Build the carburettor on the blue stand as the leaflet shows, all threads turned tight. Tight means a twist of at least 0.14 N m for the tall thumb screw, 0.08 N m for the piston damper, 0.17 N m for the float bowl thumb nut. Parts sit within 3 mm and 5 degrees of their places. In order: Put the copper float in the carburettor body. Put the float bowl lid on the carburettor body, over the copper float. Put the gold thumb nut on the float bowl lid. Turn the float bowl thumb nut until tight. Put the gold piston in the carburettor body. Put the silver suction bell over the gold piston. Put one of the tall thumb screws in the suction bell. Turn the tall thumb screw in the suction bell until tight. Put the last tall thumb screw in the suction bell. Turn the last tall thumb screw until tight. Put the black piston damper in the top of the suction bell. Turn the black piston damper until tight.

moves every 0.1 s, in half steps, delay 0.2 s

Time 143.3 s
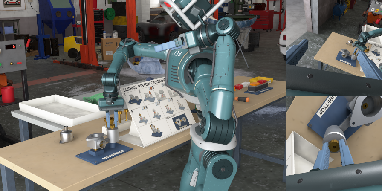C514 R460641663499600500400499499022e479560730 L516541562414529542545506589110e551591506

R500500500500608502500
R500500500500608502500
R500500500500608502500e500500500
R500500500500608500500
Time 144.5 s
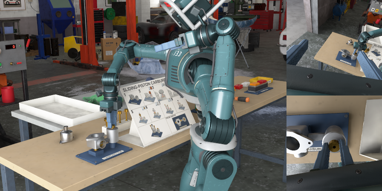C514 R460641663499600500564500577022e480562731 L516541562414529542545506589110e551591506

hold
hold
R500500498500502500511
hold
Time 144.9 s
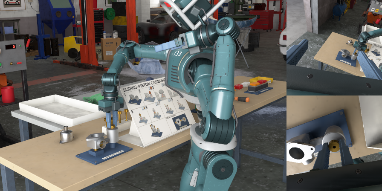C514 R460641663499600500575500566022e480562731 L516541562414529542545506589110e551591506

hold
hold
hold
R500490500
R500476500500498500496
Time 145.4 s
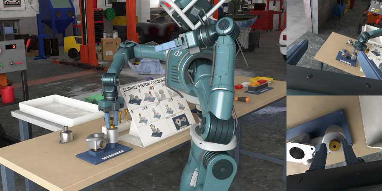C514 R460641663499600500576500565033e480563731 L516541562414529542545506589110e551591506

R488462506498496506500
R472452516498490514500
R448458530498478522500e522470528
R426470541498464530500
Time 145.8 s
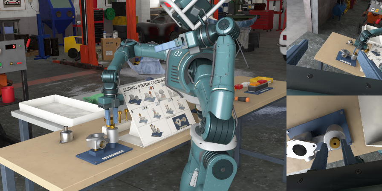C514 R459635664496600499574503567029e481559734 L516541562414529542545506589110e551591506

R416484549502456532500
R411492555508456530500
R419496565514456522500
R435498573518456514500
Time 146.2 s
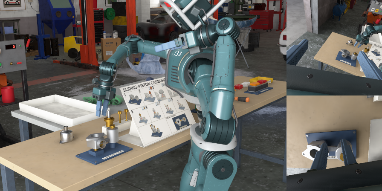C514 R442629673475597495551517584029e487557741 L516541562414529542545506589110e551591506

R467498584520456508500e532494532
R501500592520456502500e548490544
R533500588518456496500e560498553
R555500581514456494500
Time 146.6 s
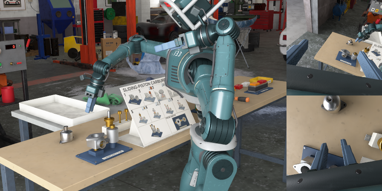C514 R431628690467594499519508598029e494556749 L516541562414529542545506589110e551591506

R563502571510458494500
R563506563504458498500
R554512553500466500500
R542518542498476502500
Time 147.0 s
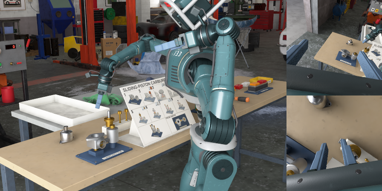C514 R442628707471596498487498599029e512559762 L516541562414529542545506589110e551591506

R528522528498486502500
R516522516
R506516506500498500500
hold
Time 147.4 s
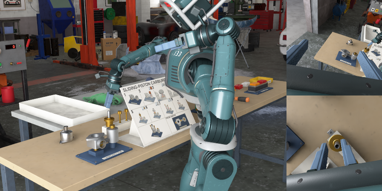C514 R450632715470595491471499596029e523562767 L516541562414529542545506589110e551591506

hold
hold
R498514500
R496530500498500498500
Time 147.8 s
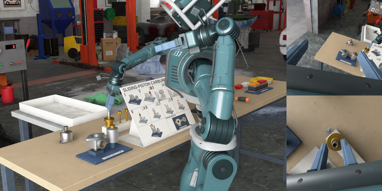C514 R451634716470595491470499596029e523563767 L516541562414529542545506589110e551591506

R498538500
R500538500
R500528500
R500518500
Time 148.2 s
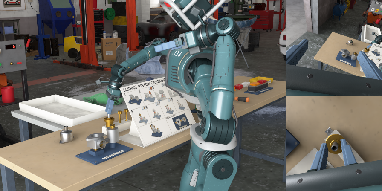C514 R450641716471595491470500595029e520564766 L516541562414529542545506589110e551591506

R500510500
hold
R500500500
R500500500500500500471
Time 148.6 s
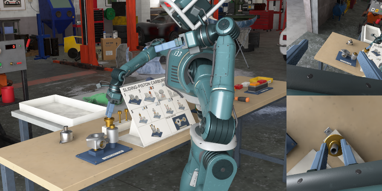C514 R450644716471595491470500596029e520564766 L516541562414529542545506589110e551591506

hold
hold
hold
hold
hold
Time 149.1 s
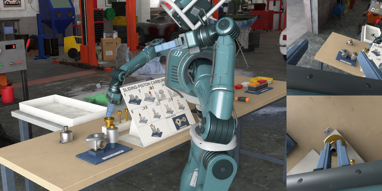C514 R450644716471595491470500596013e520564766 L516541562414529542545506589110e551591506

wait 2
R500486500
R500472500
R498464498500500502500
R500458498e508486500
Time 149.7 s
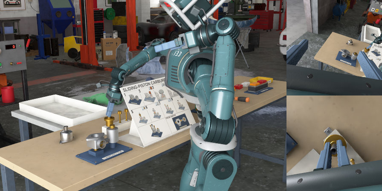C514 R450641716471595491470500596013e521564766 L516541562414529542545506589110e551591506

R498444496
R494430490
R482424470
R466426448
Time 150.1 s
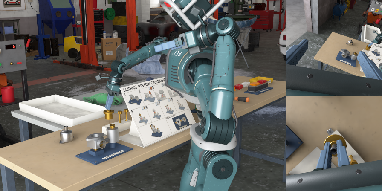C514 R450630715471595491471500596013e522561767 L516541562414529542545506589110e551591506

R455444428
R451468416500500500500
R453484408e411468441
R459490404e417474437
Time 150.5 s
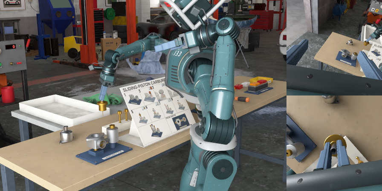C514 R441618700471595491470500596013e508555759 L516541562414529542545506589110e551591506

R469492400e425478433
R481492394e431482429
R497492394500500500500e441484431
R509492394e447486430
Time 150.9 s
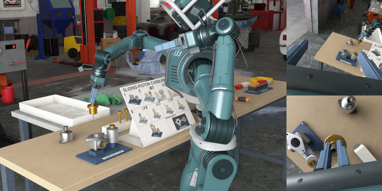C514 R435616678471595491470500596013e491550744 L516541562414529542545506589110e551591506

R519494396e455486432
R525498400e459490428
R525510412e465496432
R521522428e471506440
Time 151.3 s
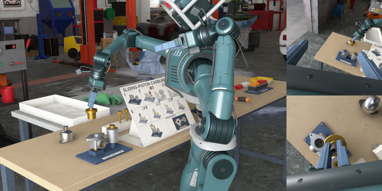C514 R439616655471595491471500596013e480547728 L516541562414529542545506589110e551591506

R512532454e480514462
R506538480e488518480
R502536496e494518496
R502530500e496516498
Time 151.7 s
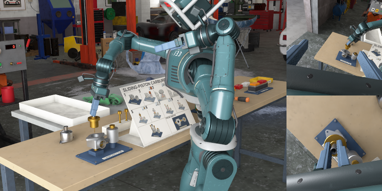C514 R442623644471595491471500596013e476550718 L516541562414529542545506589110e551591506

R500514502e498508498
hold
R500498500
hold
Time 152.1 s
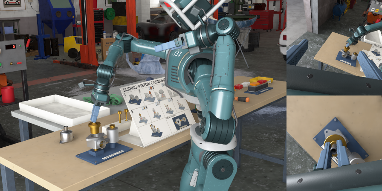C514 R442627644471595491471500596013e475552718 L516541562414529542545506589110e551591506

hold
R502502500
R502508500
R502514500
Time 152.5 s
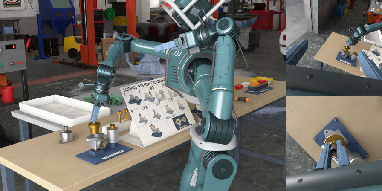C514 R442627644471595491471500596013e475552718 L516541562414529542545506589110e551591506

R502516500
R502520500
R500522500
R500522500
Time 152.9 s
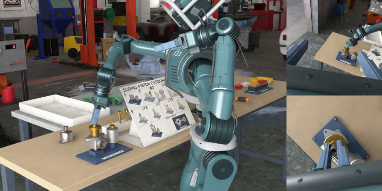C514 R442631644471595491470500596013e474554717 L516541562414529542545506589110e551591506

R500530500
R500532500
R500530500
R500526500
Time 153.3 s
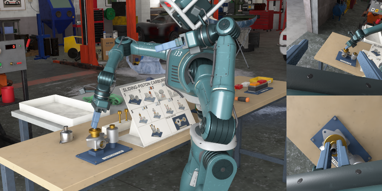C514 R442635644471595491471500596013e474557717 L517541562414529542545506589110e551591506

R500522500
R500516500
hold
R500504500
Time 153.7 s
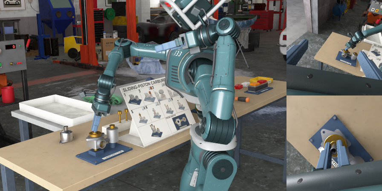C514 R442638644471595491471500596013e473558716 L517541562414529542545506589110e551591506

R500500500
hold
hold
R500502500500500500513
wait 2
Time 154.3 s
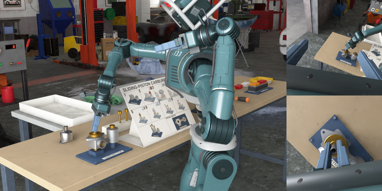C514 R442638644471595491470500596013e474558716 L516541562414529542545506589110e551591506

hold
R502498500
R500484500
R498468502498500500511e504478504
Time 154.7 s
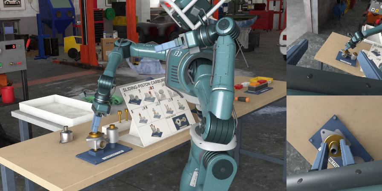C514 R442638644471595491470500596026e474558716 L516541562414529542545506589110e551591506

R494450508
R484440520
R462454546500498502500
R441476569500496506500
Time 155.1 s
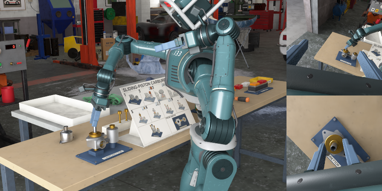C514 R440628646471595490470501596037e475553720 L516541562414529542545506589110e551591506

R429494583502494508500
R429502585504496508500
R431510585508498506500e514506526
R431514585508496506500e510506518
